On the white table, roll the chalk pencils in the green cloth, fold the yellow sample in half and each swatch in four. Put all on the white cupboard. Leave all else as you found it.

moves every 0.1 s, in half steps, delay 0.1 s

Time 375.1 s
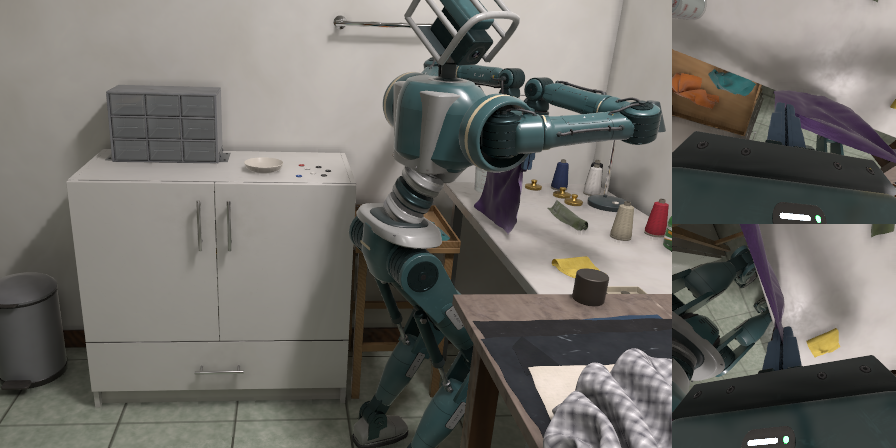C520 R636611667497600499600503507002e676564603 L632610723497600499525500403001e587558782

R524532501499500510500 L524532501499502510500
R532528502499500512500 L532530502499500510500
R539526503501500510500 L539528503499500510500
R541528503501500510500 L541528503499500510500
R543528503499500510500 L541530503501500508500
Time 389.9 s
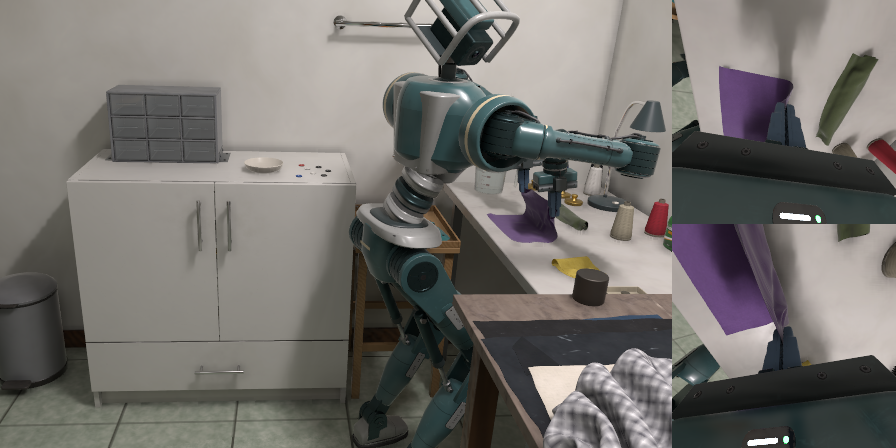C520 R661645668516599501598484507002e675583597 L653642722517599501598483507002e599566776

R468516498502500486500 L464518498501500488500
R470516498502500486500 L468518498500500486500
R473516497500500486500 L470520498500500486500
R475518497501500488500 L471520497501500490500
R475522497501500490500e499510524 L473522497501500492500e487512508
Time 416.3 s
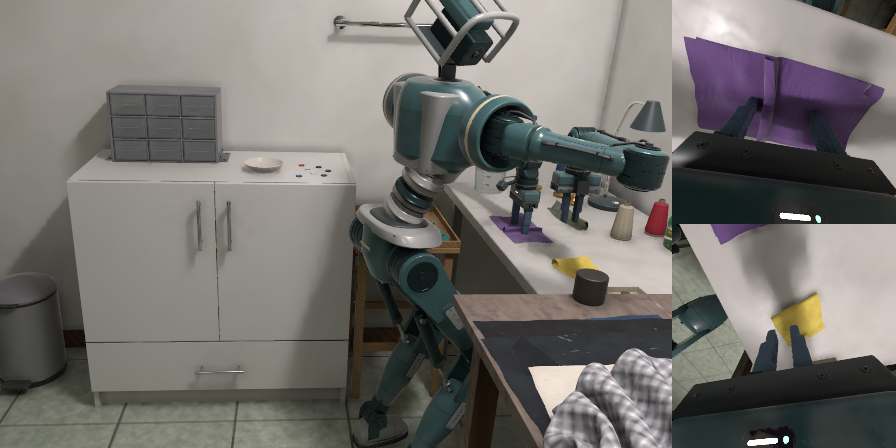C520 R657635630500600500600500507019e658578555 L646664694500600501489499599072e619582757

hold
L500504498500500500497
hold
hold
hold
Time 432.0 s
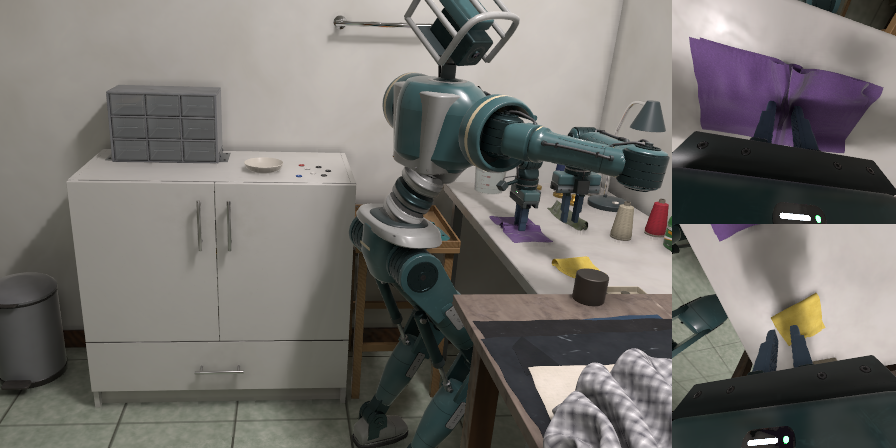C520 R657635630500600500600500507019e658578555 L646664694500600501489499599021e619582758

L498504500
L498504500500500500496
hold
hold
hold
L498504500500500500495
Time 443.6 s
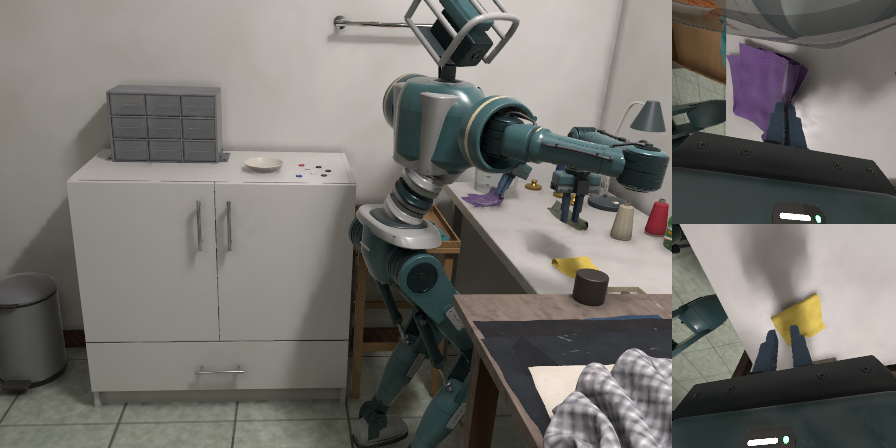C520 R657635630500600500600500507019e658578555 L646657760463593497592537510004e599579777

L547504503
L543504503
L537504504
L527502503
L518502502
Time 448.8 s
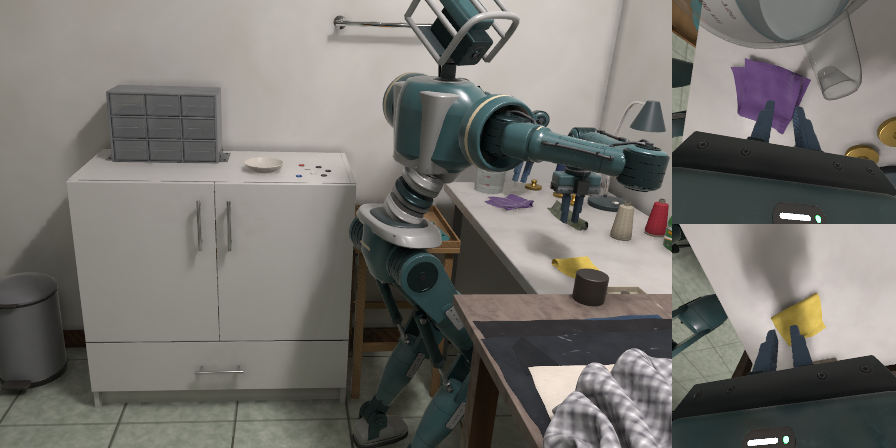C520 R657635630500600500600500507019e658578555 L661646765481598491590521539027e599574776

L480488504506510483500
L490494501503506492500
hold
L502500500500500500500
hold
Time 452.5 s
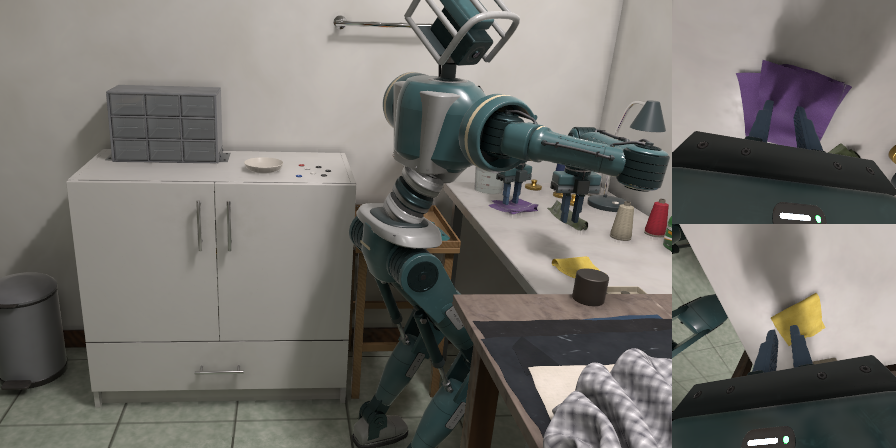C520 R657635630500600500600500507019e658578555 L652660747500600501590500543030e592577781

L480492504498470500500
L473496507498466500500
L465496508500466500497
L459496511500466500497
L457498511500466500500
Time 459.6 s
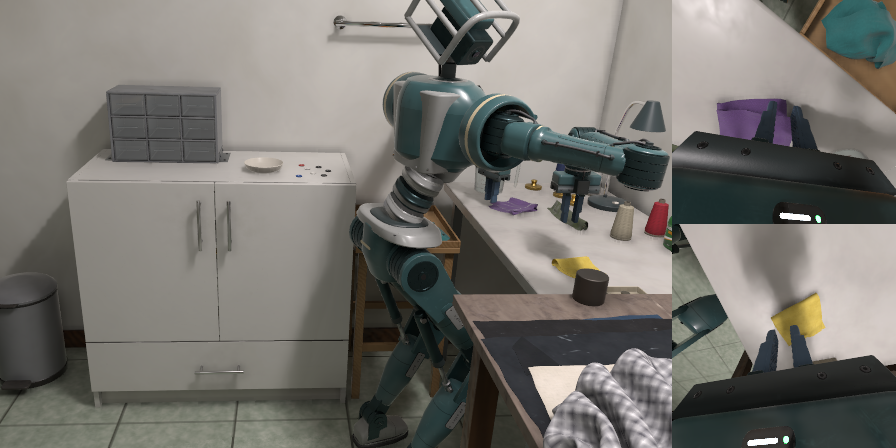C520 R657635630500600500600500507019e658577555 L635658745500600500455500589021e578579786

L500498498500468500500
L500500498500480500500
hold
hold
hold
L500508500
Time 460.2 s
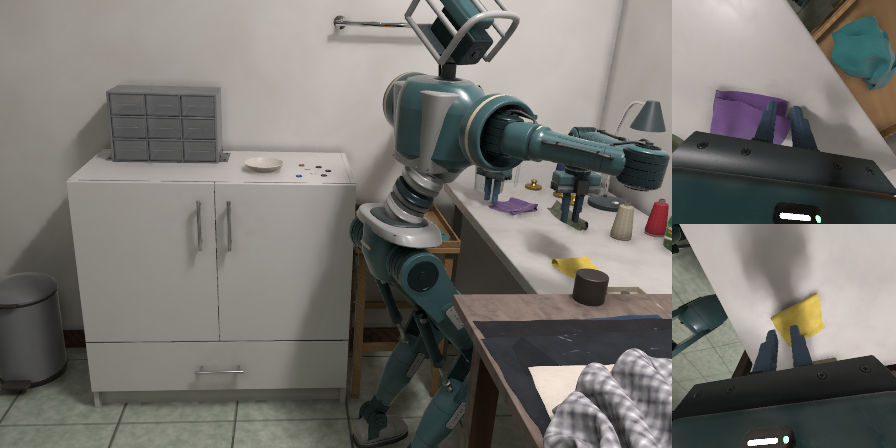C520 R657635630500600500600500507019e658577555 L635658744500600501439500579021e578579786

L502516498500498500500
L502518498500496500500
L502516498500494500500e506500499
L500518498
L500516500
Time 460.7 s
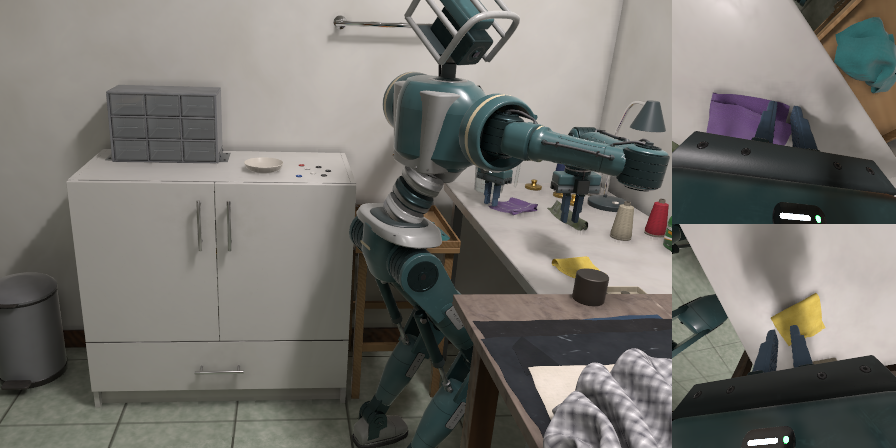C520 R657635630500600500600500507019e658578555 L635662744500600500437500578021e579580786

L500510500
L500504500
hold
hold
L500504500500500502495
hold
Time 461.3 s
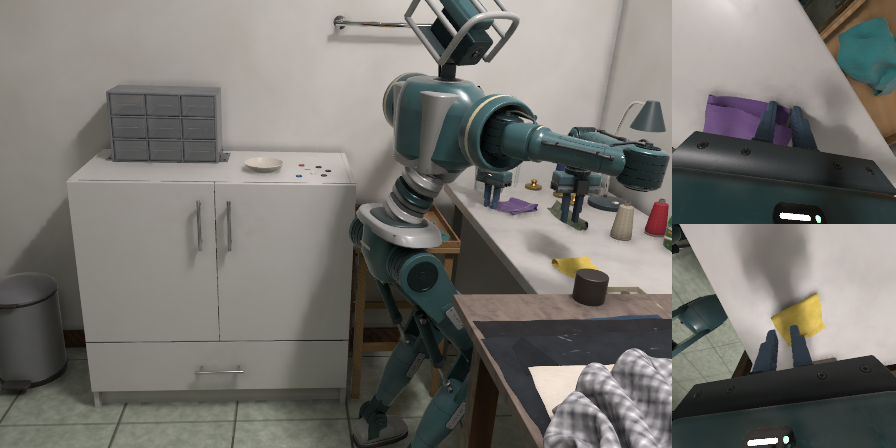C520 R657635630500600500600500507019e658578555 L635664744500600500437500577021e580581785

hold
hold
hold
hold
L498504500500500500500
hold
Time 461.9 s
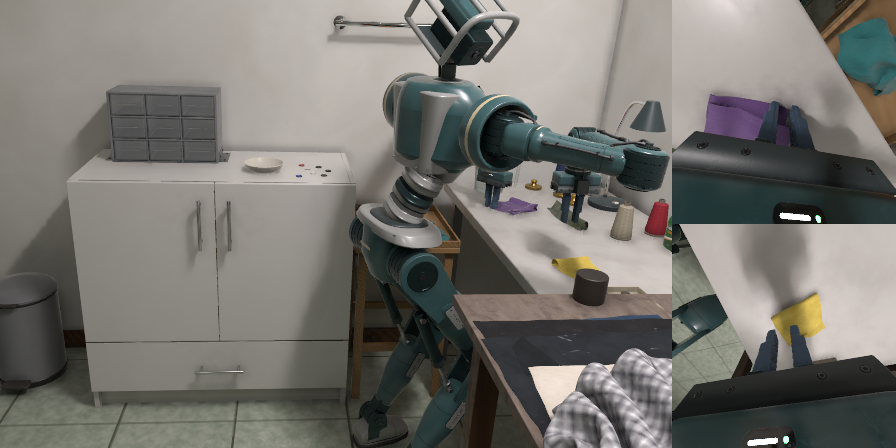C520 R657635630500600500600500507019e658578555 L635664744500600500437499577016e580581785

L498504500500500500493
hold
L498504500500500502497
hold
L498504500500500502497
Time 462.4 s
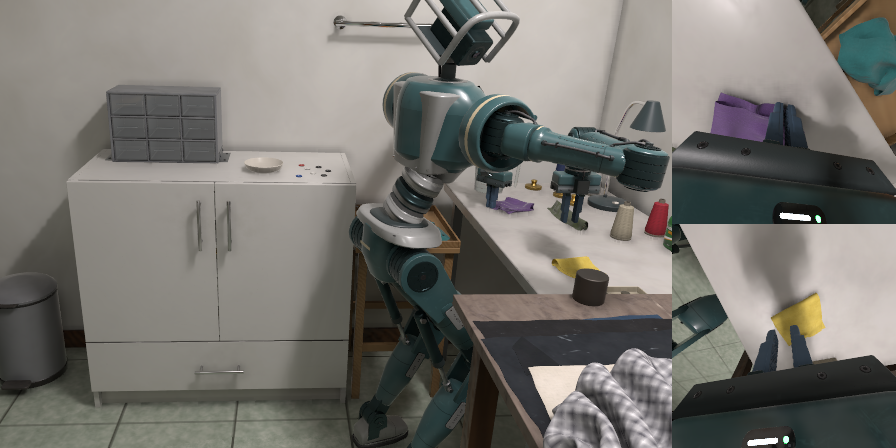C520 R657635630500600500600500507019e658578555 L635664744500600500437500577004e580581785

hold
hold
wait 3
L500490500
L500472500
L504454500
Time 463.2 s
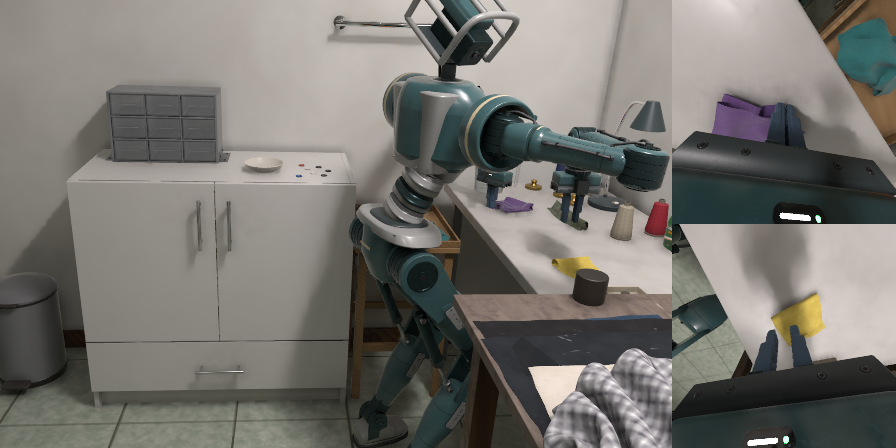C520 R657635630500600500600500507019e658578555 L635663744499600500437499577002e580581785

L508444499500502500500
L512438497500508500500
L517436494500514500500
L523432491500516500500
L529430489500516500500e519466494
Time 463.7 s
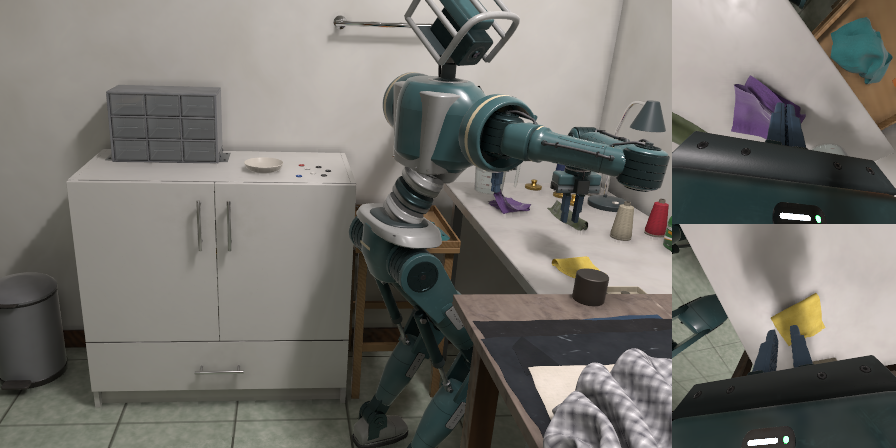C520 R657635630500600500600500507019e658578555 L638648743500600500441499581002e580575786

L529432489500518500500e523466491
L529438489500518500500e521470491
L523454491500516500500e519480492
L515470494500516500500
L508486499
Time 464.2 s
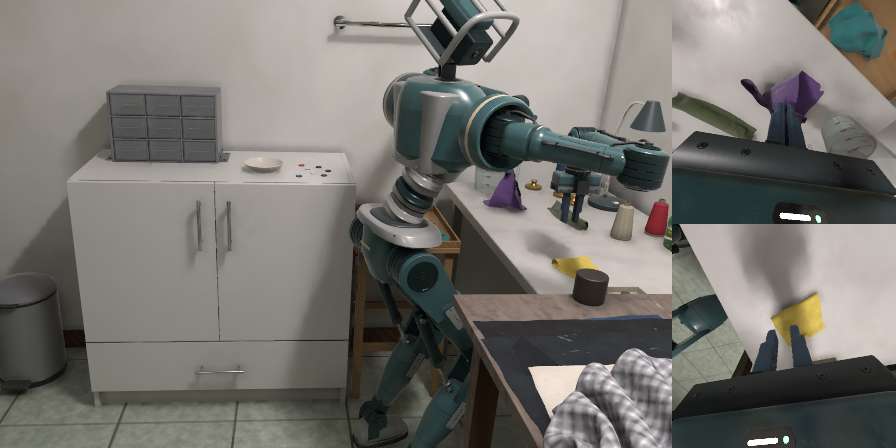C520 R657635630500600500600500507019e658578555 L645631740500600500455500589002e585567784

hold
L500500500
hold
hold
hold
hold
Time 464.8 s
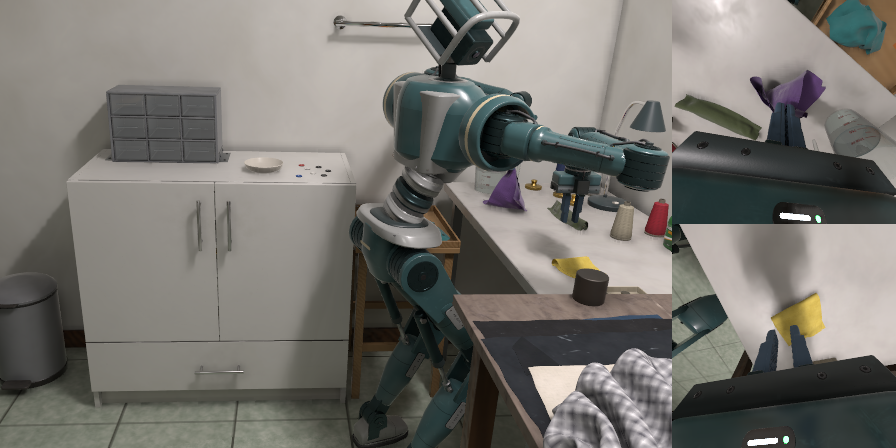C520 R657635630500600500600500507019e658578555 L646629739500600500459500591002e586567783

hold
L500488496500510500500
L501472492500520500500
L503450488500524500500
L504434483500524500500
L506424481500522500500
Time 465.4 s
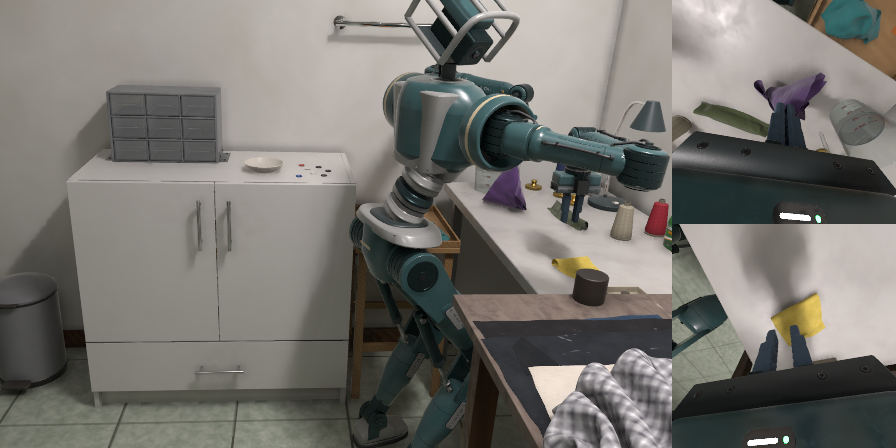C520 R657635630500600500600500507019e658578555 L646621737500600500472500596002e587565783

L506420479500522500500
L506426479500524502500
L506436481500524502500
L506446483500526500500
L506454483500530500500e512474486
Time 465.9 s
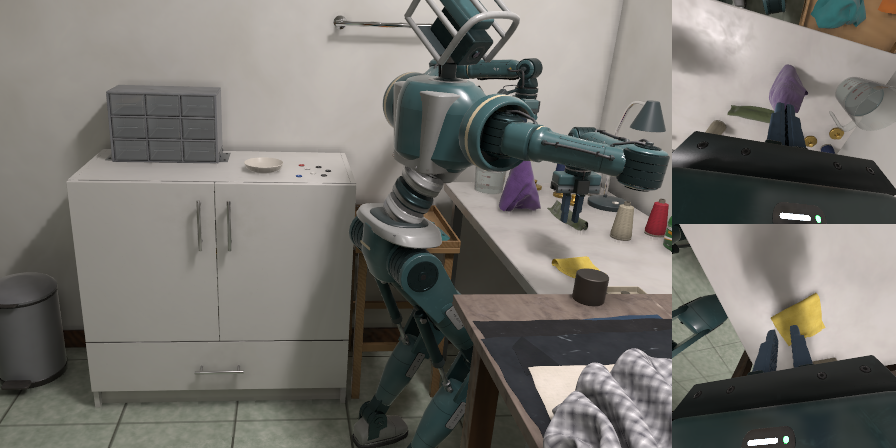C520 R657635630500600500600500507019e658578555 L648601732500600500494500600002e591557779

L508458483500530500500
L508460485500530500500
L508460485500532500500
L508460485500532500500
L510462483500530500500
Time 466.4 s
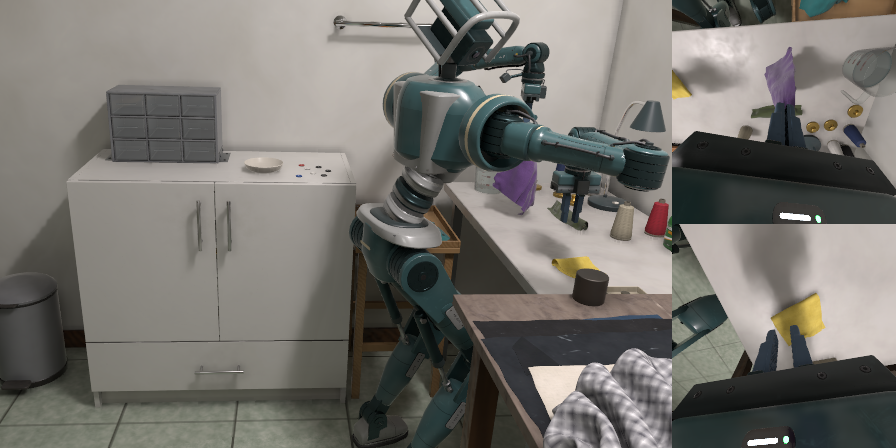C520 R657635630500600500600500507019e658578555 L650589728500600500524500597002e594551776

L508464483500530500500
L508466485500532498500
L509470487500532498500e506476485
L509472489500530500500e502468484
L509474489500530500500e504476485
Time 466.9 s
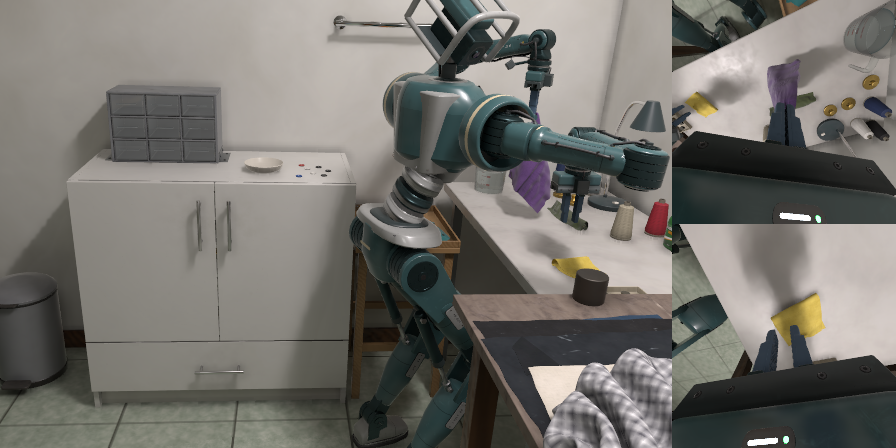C520 R657635630500600500600500507019e658578555 L652580723500600500551500586002e598546771

L507480489500532500500e503480488
L505484493500532500500e499478488
L503490496500530500500e499486492
L502492496500528500500
L500498500500518500500
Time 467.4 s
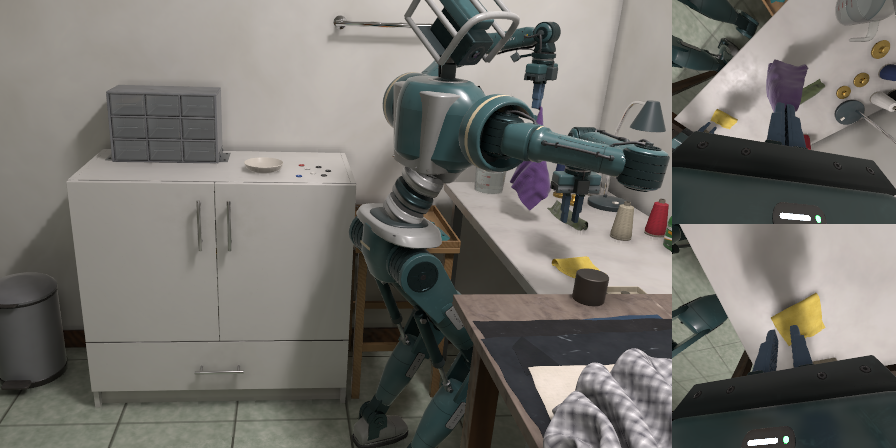C520 R657635630500600500600500507019e658578555 L653575721500600500574500567002e599540768

L500500500
hold
hold
hold
hold
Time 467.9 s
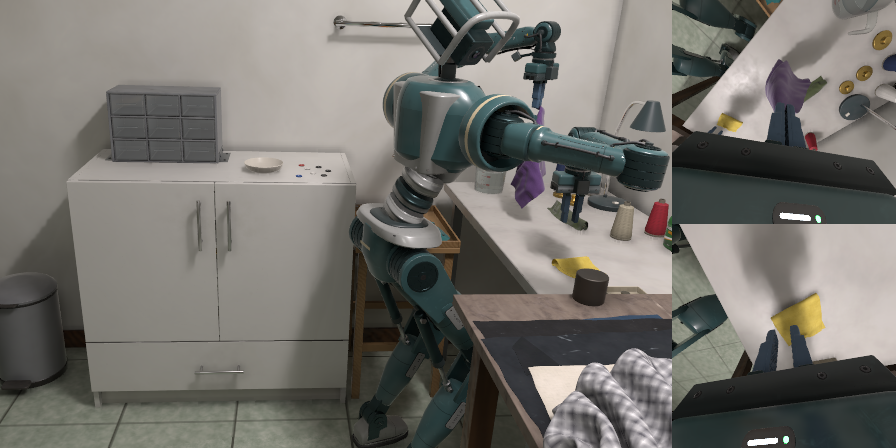C520 R657635630500600500600500507019e658578555 L653575721500600500577500563002e599541768

hold
hold
hold
hold
hold
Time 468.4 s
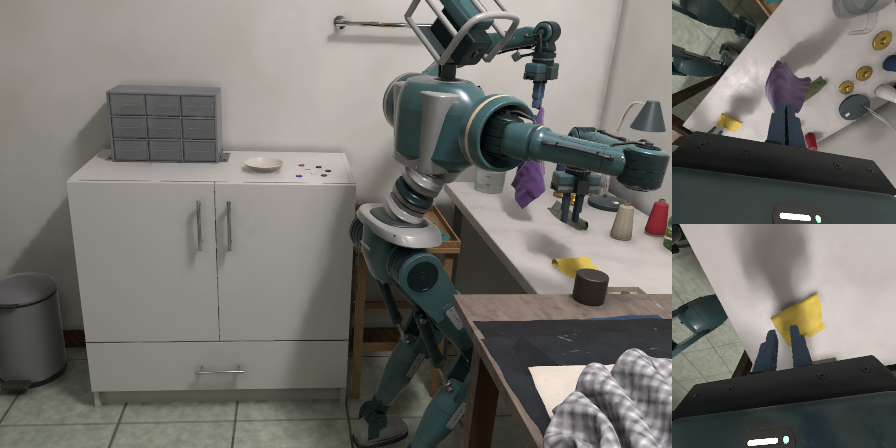C520 R657635630500600500600500507019e658578555 L653575721500600500577500563002e599541768

hold
hold
hold
hold
hold
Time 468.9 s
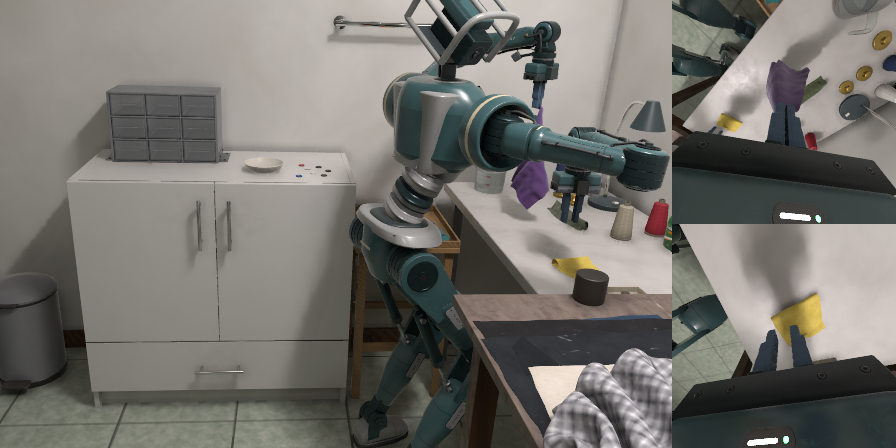C520 R657635630500600500600500507019e658578555 L653575721500600500577500563002e599541768

hold
hold
hold
hold
hold
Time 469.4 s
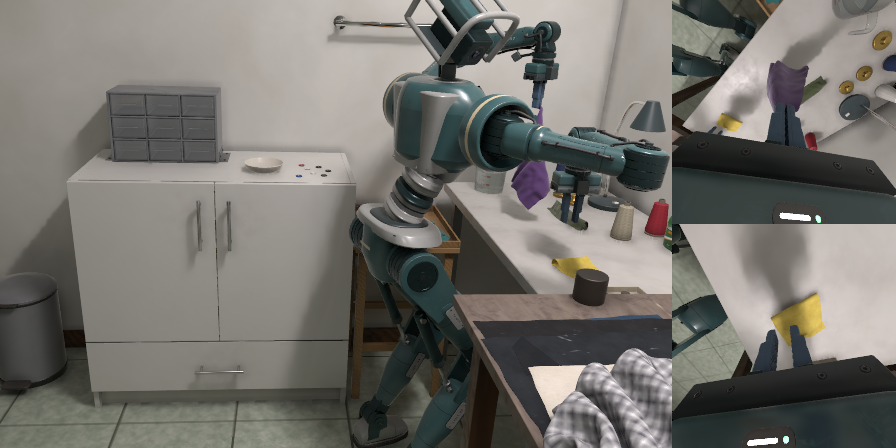C520 R657635630500600500600500507019e658578555 L653575721500600500577500563002e599541768

hold
hold
hold
hold
hold
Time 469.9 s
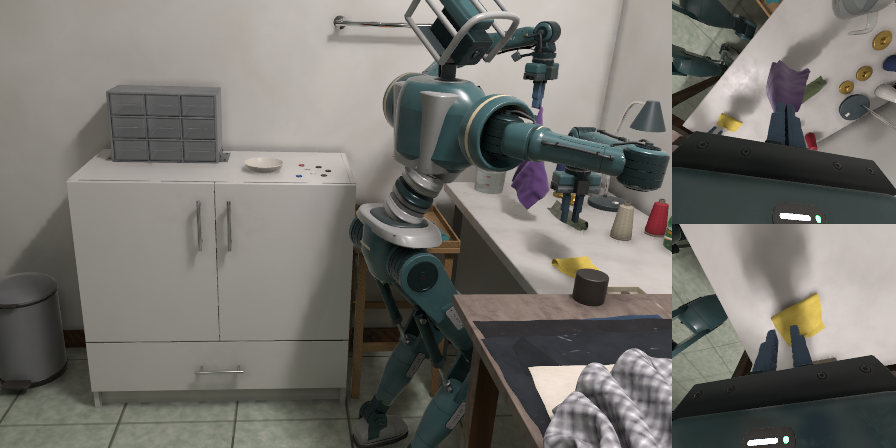C520 R657635630500600500600500507019e658578555 L653575721500600500577500563002e599541768

hold
hold
hold
hold
hold
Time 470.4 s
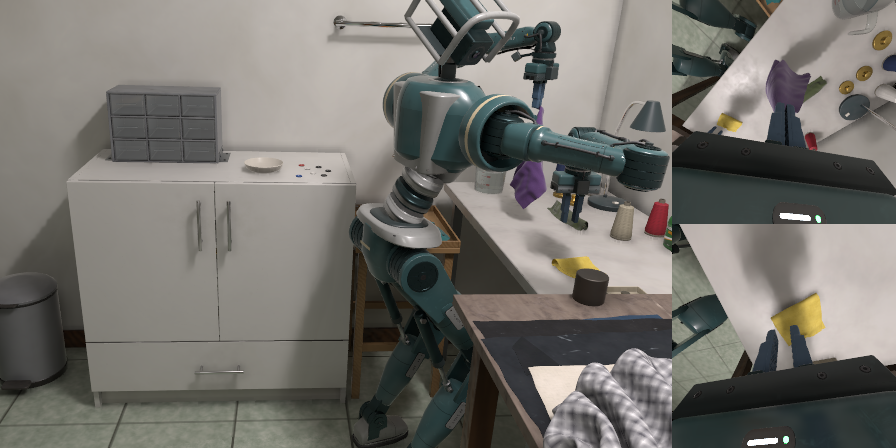C520 R657635630500600500600500507019e658578555 L653575721500600500577500563002e599541768

hold
hold
hold
hold
L500500500500516500500
L500500500500532500500
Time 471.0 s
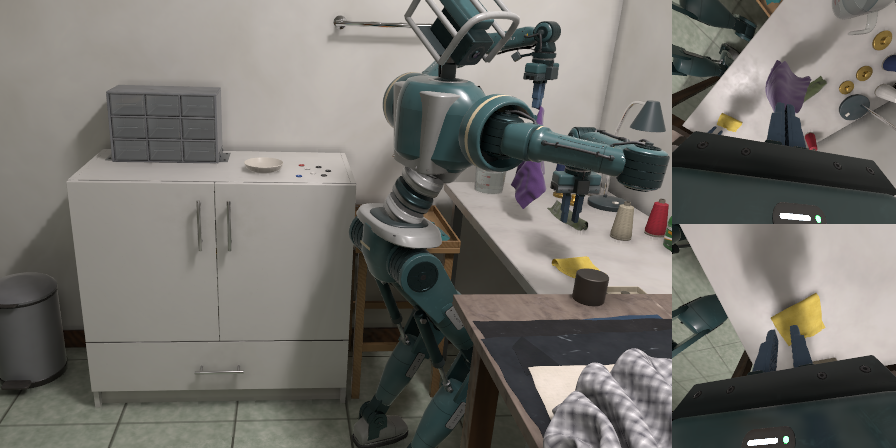C520 R657635630500600500600500507019e658578555 L653575721500600500577500563002e599541768

L502500500500538500500e502500500
L502500500500538500500e496488497
L500502498500536500500
L500502498500536500500
L502502500500536500500
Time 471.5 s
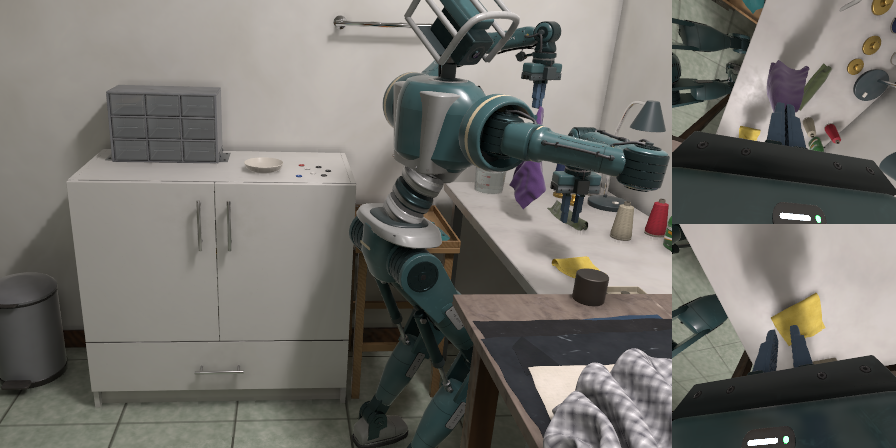C520 R657635630500600500600500507019e658578555 L654575721500600500594500535002e599540768

L502500500500536500500
L500500498500538500500
R500500500502500500503 L500502498500538500500
R501498506510500501500 L502502498500536500500e500496498
R501496512518500502500 L502502498500536500500e491480495
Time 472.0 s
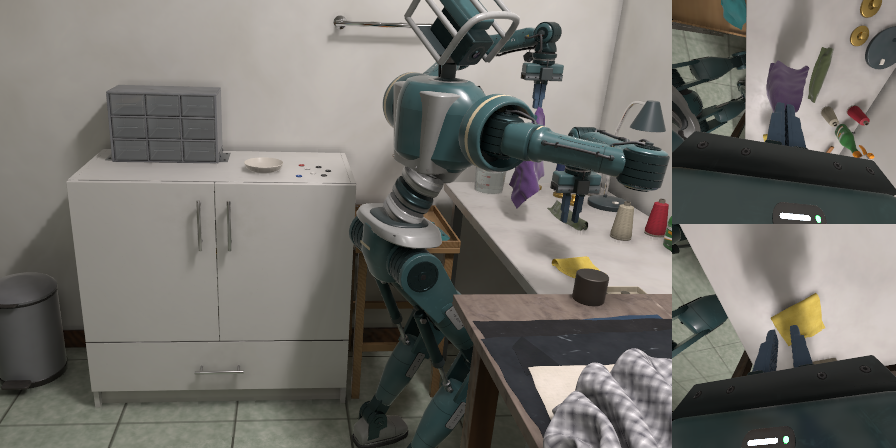C520 R657635630500600500600500507021e658578555 L654575721500600500600500500002e600543768

R502494516522502501500 L502502498500536500500
R502492520522502501500 L502502498500536498500
R503488526522502501500 L502502500500538500500
R506486530522502501500 L500502498500538500500
R506486530522500501500 L500502498500536500500
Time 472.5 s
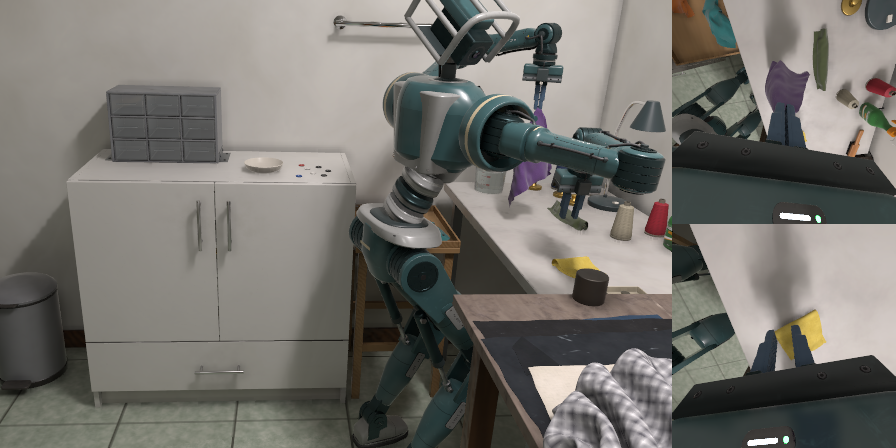C520 R657633635499598520600499505022e653578549 L654576720500600500594500465002e600542767

R506486532522500501500 L500502498500534500500
R504488534524502501500 L502502498500534500500
R504490534524502501503 L502504500500536500500e502500500
R504490532522502501500 L500504500500536500500e496492498
R504492530522502501500 L500502498500536500500e494486497
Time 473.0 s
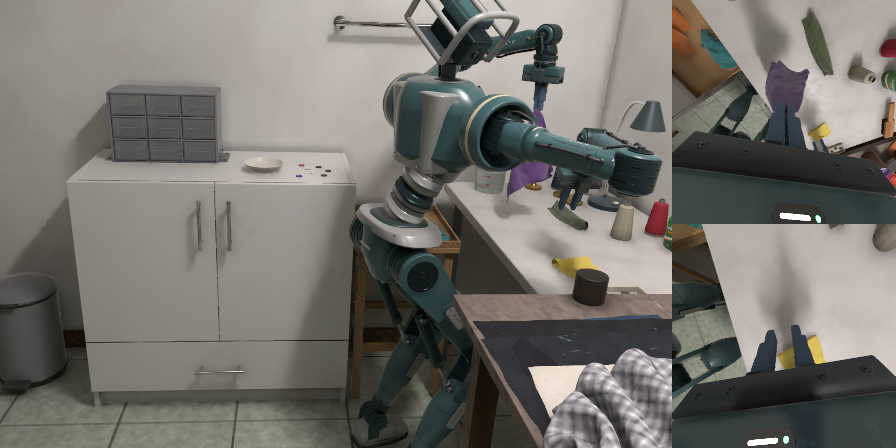C520 R659630644499591541600499504023e650578547 L655577720500600500577500436002e601543768

R501496528518502502500 L500502498500534500500
R501498528514502500500 L500502498500534500500
R502502530514500500500 L502504500500536500500
R502504530514500500500 L502504500500536500500
R502504532512502501500 L502504498500536500500
